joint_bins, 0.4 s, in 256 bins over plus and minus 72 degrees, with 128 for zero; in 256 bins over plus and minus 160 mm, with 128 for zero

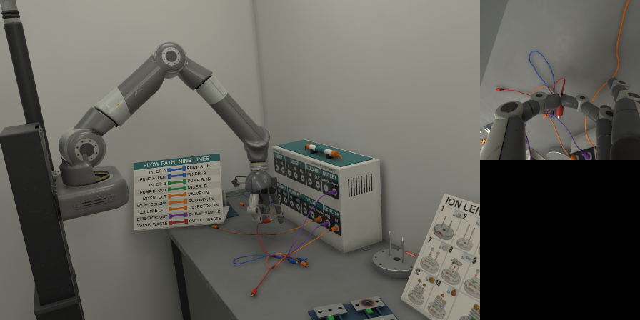R joints -8 49 -18 100 -11 46 -57, 578 -116 104, -14 -21 -97, 76 60 -24, 0, tips 0 -10 158, 30 95 176, 0 11 160, -30 95 176. Torso joints 960. Base. Camera 2 -1414 689, 36 90 -25, 91 -40 -11

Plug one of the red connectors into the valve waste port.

128 139 138 106 104 128 89 0 128 128 128 128 128 128 128 128 128 128 128 128 128 128 128 128
